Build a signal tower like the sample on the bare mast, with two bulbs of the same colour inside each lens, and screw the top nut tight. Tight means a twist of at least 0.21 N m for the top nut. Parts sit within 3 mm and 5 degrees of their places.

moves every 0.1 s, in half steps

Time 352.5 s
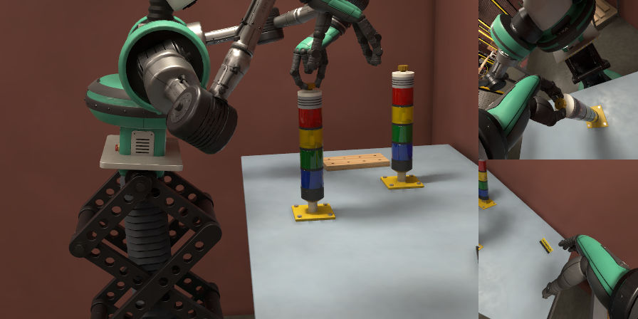C516 R546540552499600501599501513096t515488623i521606624m504606625r487607622l472604602e481557517 L539561633500600499596500529020t514470624i523434625m505435625r490457555l478458550e515532700

hold
L500500500t500494498i500504499m500503499
L500500500500498500500t499500500i500501500m500501500
L500500500500500500500t500501500i500499500m500499500
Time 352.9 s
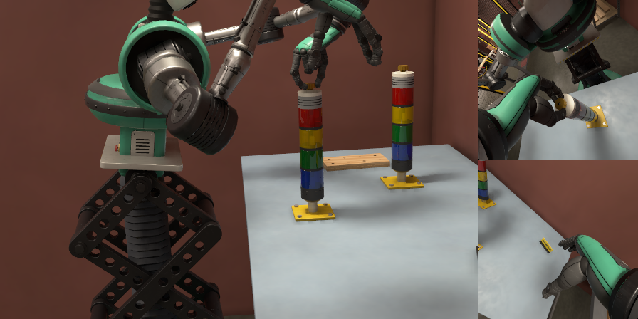C516 R546540552499600501599501513096t515488623i521606624m504606625r487607622l472604602e481557517 L539561633500600500595500530022t514471624i524434626m505434625r490457555l478458550e515532700

Lt500501500i499498500m500498500
Lt500502500i500498500m500498500
Lt500503500i500497500m500497500
Lt500503500i500497500m500497500
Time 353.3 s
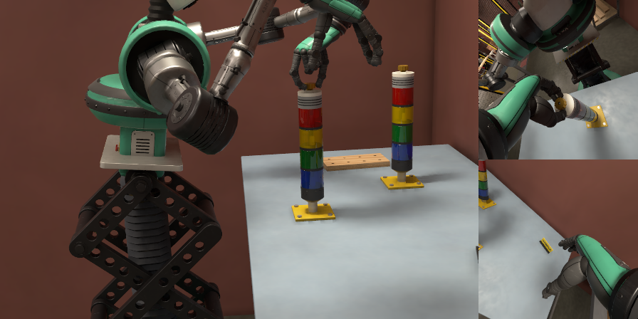C516 R546540552499600501599501513096t515488623i521606624m504606625r487607622l472604602e481557517 L539562633500600500596500529027t514473624i524431626m505431625r490457555l478458550e515532700

L500500500500494500500t500503500r500501502l500501501
L500500500500458500500t501503500r500502504l500501503e494496542
L499500502500418500500m501499500r500502507l501502506
L499498504500394500500l501501504e476494609
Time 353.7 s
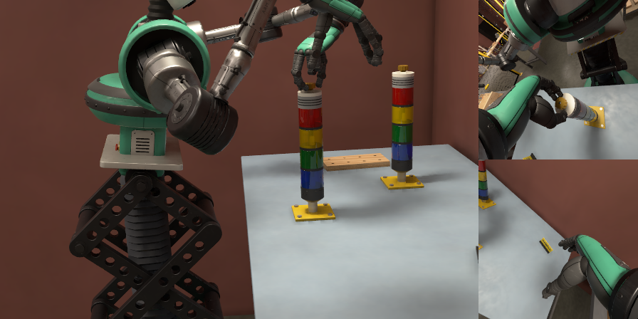C516 R546540552499600501599501513096t515488623i521606624m504606625r487607622l472604602e481557518 L539562632500600500579499561032t515476624i523429626m506429625r490459561l478460555e514531708

L496498505500388500500
L497498503499388502500r500500502l500500502e459476601
L499496502497388500500r500500502
L497498500497388500500r500500502
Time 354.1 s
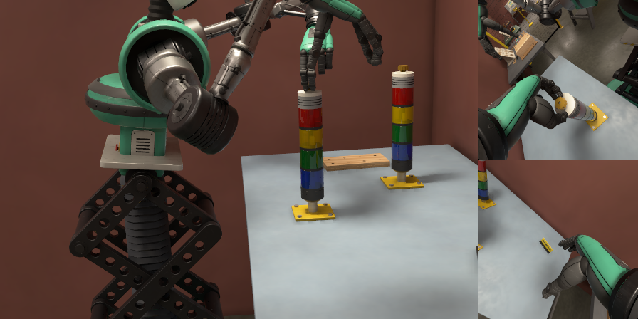C516 R546540552499600501599501513096t515488623i521606624m504606625r487607622l472604602e481557517 L539562633500600501513499599033t515477624i523429626m506429625r490459564l478460557e507527727

L497498500498390499500r500500502l500500502e450438552
L497496500500392500500r500500502
L497496500500394500500e453406503
L496496499498394499500
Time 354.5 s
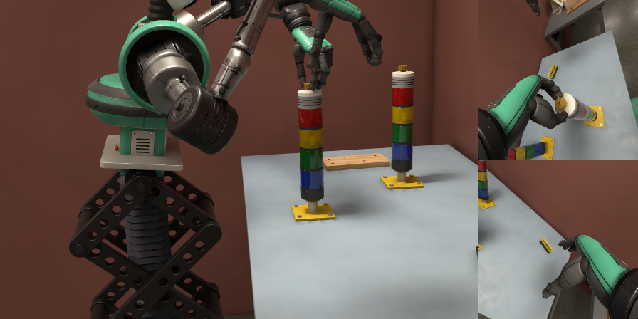C516 R546540552499600501599501513096t515488623i521606624m504606625r487607622l472604602e481557517 L539562633499600501442499581033t515477624i523429626m506429625r490459566l478460559e498512733

L497498497498394499500l501501501
L498498499500392500500e477416433
L500498497500390500500
L500498497503388500500e491434397
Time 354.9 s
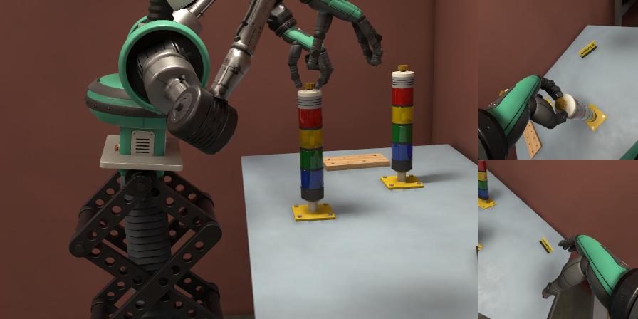C516 R546540552499600501599501513096t515488623i521606624m504606625r487607622l472604602e481557517 L538561633499600499402500519033t515477624i523429626m506429625r490459566l479461560e493496722

L500500497503392500500
L500500497503424500500
L500500500501464498500
hold
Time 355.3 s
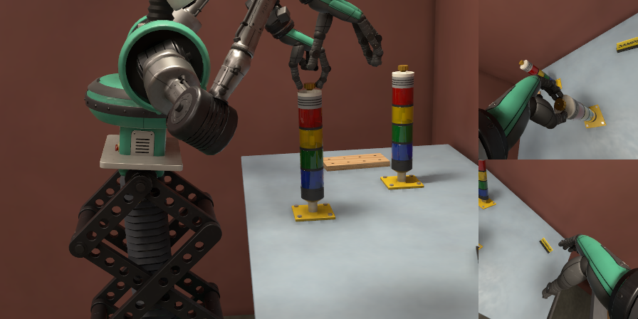C516 R546540552499600501599501513096t515488623i521606624m504606625r487607622l472604602e481557517 L538561632500600499403500475033t515477624i523429626m506429625r490459566l479461560e493490707

hold
hold
hold
hold
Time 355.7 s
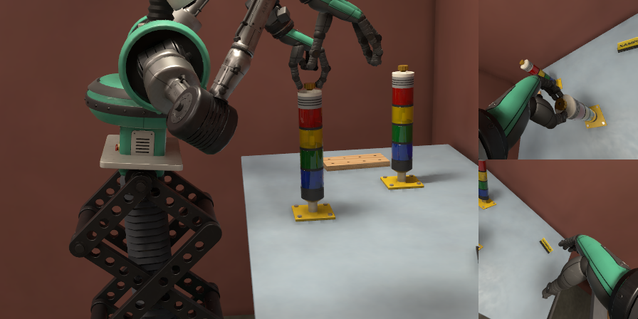C516 R546540552499600501599501513096t515488623i521606624m504606625r487607622l472604602e481557517 L538562633500600499403500475033t515477624i523429626m506429625r490459566l479461560e493490707

hold
Lt500497500i500505499m500504500
Lt500491500i500511499m500509500
Lt500489500i500511500m500511500
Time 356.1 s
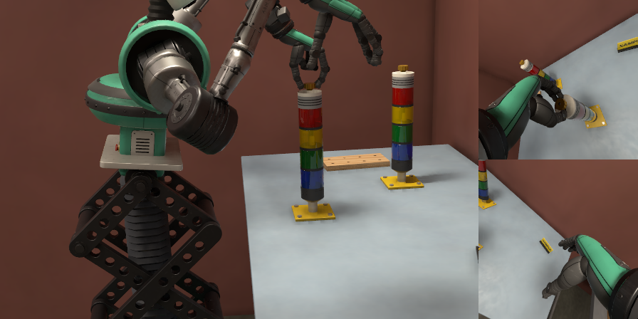C516 R546540552499600501599501513096t515488623i521606624m504606625r487607622l472604602e481557517 L538562633500600499403500475023t515473624i524435625m506434625r490459566l479461560e493490707

Lt500494499i500502500m500502499r500500499l500500499
Lt502483494i499507497m499505496r500500497l500500498
Lt503470487i498513494m499511493l500500497
L500500500500516500500t504468486i497516494m499514494r500500497l501500497e496498512
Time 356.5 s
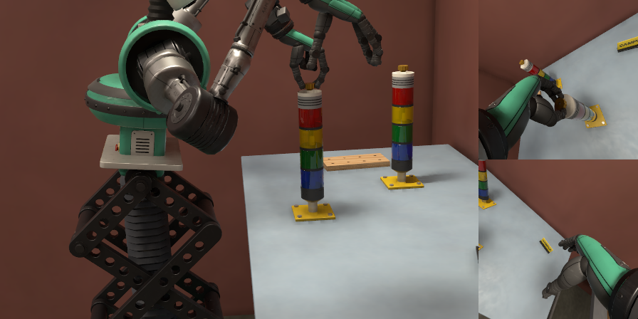C516 R546540552499600501599501513096t515488623i521606624m504606625r487607622l472604602e481557517 L538562633500600500403500476019t516469623i524435625m506435624r490460563l479461557e493490707

L502498501500556500500t503468486i497519493m500515494r500500497
L502496501500592500500l501499498
L502498504498608499500r500500497l500500498e505554602
L502498504498610499500i497518494l500500498
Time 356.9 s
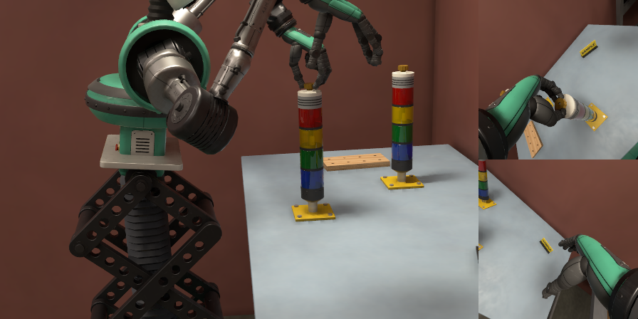C516 R546540552499600501599501513096t515488623i521606624m504606625r487607622l472604602e481557518 L538562633500600500407500537019t515469624i524436625m506436624r490460560l479461555e493496721

L500498503498608499500r500500497l500500498
L502498501498606499500
L502498501498604499500
L502500501500604500500r499499498l500499498
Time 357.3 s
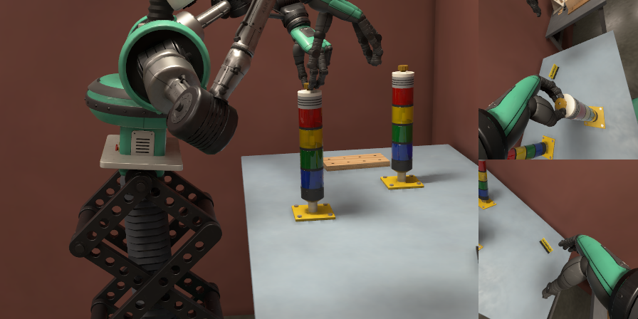C516 R546540552499600501599501513096t515488623i521606624m504606625r487607622l472604602e481557517 L538562633501600501456500590019t515469623i524435625m506436624r491460558l479460553e498512734

L503500500499608502500
L503500500499610502500
L503500500499612502500e549556439
L501500498500612500500i497519493r500498499l500499499
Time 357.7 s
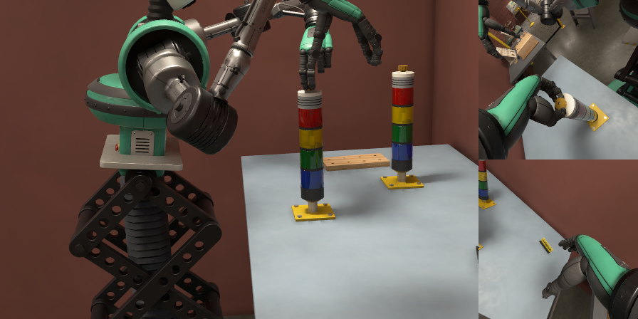C516 R546540552499600501599501513096t515488623i521606624m504606625r487607622l472604602e481557517 L539562633501600500531500595019t516469623i524435625m506435624r490459557l478459551e507528728

L501500498500612500500
L501500498502612501500e538516392
L501500498502612501500
L501500498502602501500
